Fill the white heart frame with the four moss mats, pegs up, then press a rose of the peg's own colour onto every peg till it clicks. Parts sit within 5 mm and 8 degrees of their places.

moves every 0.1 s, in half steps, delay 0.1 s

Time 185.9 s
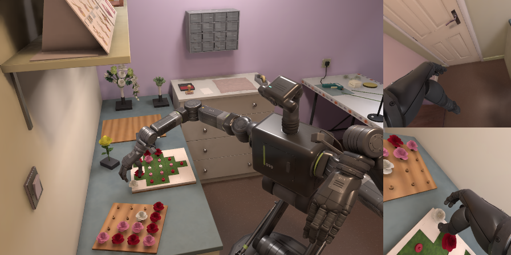C527 R422719541500600500413500451053t515513625i524580626m506581626r490541566l479539560e498663609 L574635382500600500575500567096t515512623i521394624m504394625r487393622l472396602e641646388

R503526499
R501538498
R500536500
R503530499
R503522499
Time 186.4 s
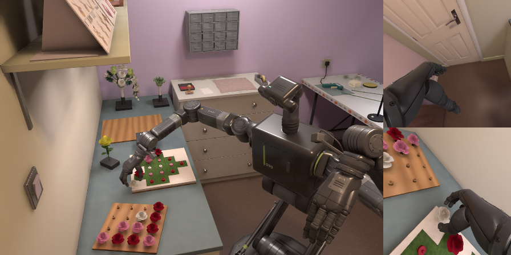C527 R422727541500600500413500451053t515513625i524580626m506581626r490541566l479539560e497664608 L574635382500600500575500567096t515512623i521394624m504394625r487393622l472396602e641646388

R503510499
R502502501
hold
Rt500503500i500497500m500496500
Rt500505500i500494500m500494500
Rt500505500
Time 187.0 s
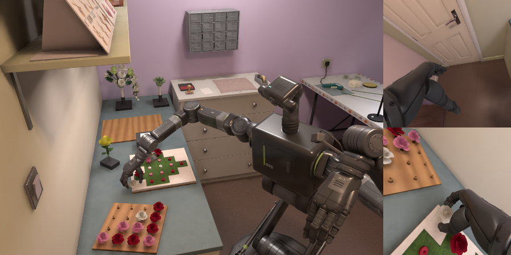C527 R422729541500600500413500451051t515513625i524580626m506580626r490541566l479539560e497665608 L574635382500600500575500567096t515512623i521394624m504394625r487393622l472396602e641646388

Rt500505500i500493500m500494500
Rt500501499i500497499m500499499
Rt500507499i500495499m500496499r500500499l500500499
Rt501515498i499493499m500494498r500500497l501500497
Rt502520497i499491499m500492498
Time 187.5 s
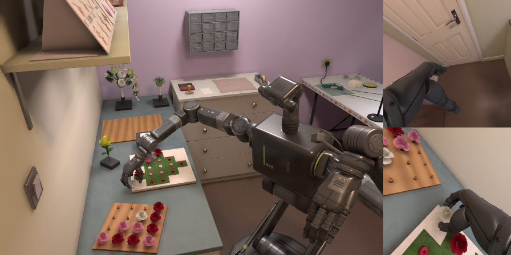C527 R422729541500600500413500451044t515515624i524574626m506575625r490541566l479539560e497665608 L574635382500600500575500567096t515512623i521394624m504394625r487393622l472396602e641646388

Rt502518497i499491498r500500497l501501497
Rt502519496i499489497m500490497r500500497l501500497
Ri499489498l501500498
Rr500500497l500500498
Rl500500498
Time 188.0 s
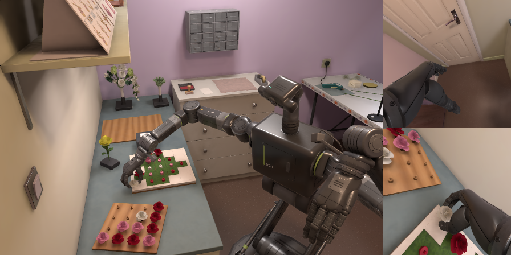C527 R422729541500600500413500451041t515518624i524573625m506574625r490541561l479539555e497665608 L574635382500600500575500567096t515512623i521394624m504394625r487393622l472396602e641646388

hold
Rr500501497l500501498
hold
hold
R503482499
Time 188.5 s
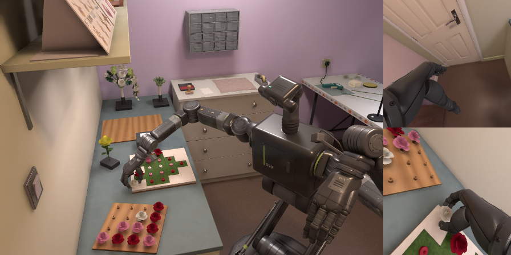C527 R422729541500600500413500451041t515518624i525573626m506574625r490541557l479540552e497665608 L574635382500600500575500567096t515512623i521394624m504394625r487393622l472396602e641646388

R502462501m500491498r500501499l500501499
R503432504500494500500
R505416512500488500500
R518424539500478500500
R531448569500468500500
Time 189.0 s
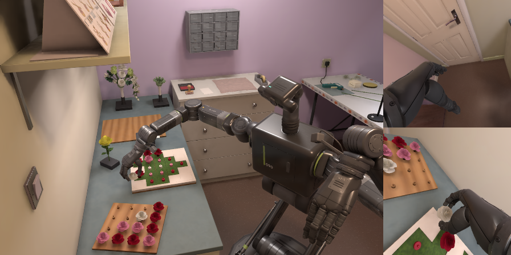C527 R422716542500600500415500447041t515518624i525574626m506574626r490542556l478541551e498663610 L574635382500600500575500567096t515512623i521394624m504394625r487393622l472396602e641646388

R540474594500464500500e559454547
R542490600500464500500e561462544
R541498601500464500500e557472537
R542500600500462500500e549484531
R538518591501462498500e538496523
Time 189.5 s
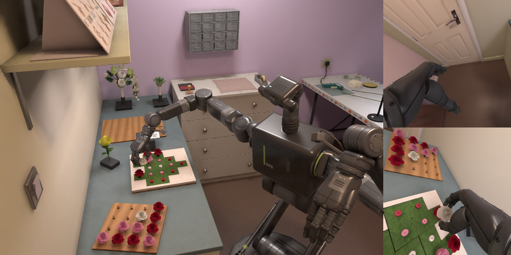C527 R432712566500600500435500424041t515518624i525574626m506574626r490542556l478541551e512653620 L574635383500600500575500567096t515512623i521394624m504394625r487393622l472396602e642646388

R532536576500464500500
R520550547500476500500
R509548516500488500500
R502532501
hold
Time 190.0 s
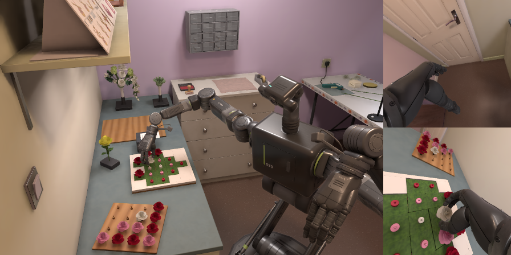C527 R438721579500600500452500412041t515518624i525574626m506574626r490542556l478541551e518653623 L574635383500600500575500567096t515512623i521394624m504394625r487393622l472396602e642646388

hold
hold
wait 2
R502496496
hold
hold
